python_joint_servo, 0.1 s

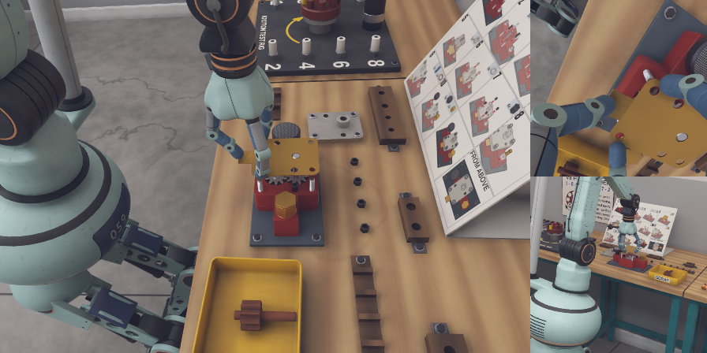R joints 0 -4 124 0 49 -8, 330 -2 926, 0 0 -100, 99 12 0, 58, tips 0 -12 146, 43 24 147, -43 24 147. Torso joints 162. Base. Camera 467 -460 1359, -16 67 -72, 98 17 -7
arm.servo_j([0.009, -0.075, 2.166, 0.004, 0.858, -0.132])
arm.gripper.move(0.058)
arm.move_thumb(0.000, -0.012, 0.146)
arm.move_index(0.043, 0.024, 0.147)
arm.move_middle(-0.043, 0.024, 0.147)
torso.move(0.162)
base.move(0.000, 0.000, 0.000)

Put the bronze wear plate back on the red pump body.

arm.servo_j([0.009, -0.071, 2.172, 0.005, 0.845, -0.133])
arm.gripper.move(0.043)
arm.move_thumb(0.000, -0.006, 0.143)
arm.move_index(0.032, 0.018, 0.145)
arm.move_middle(-0.032, 0.018, 0.145)
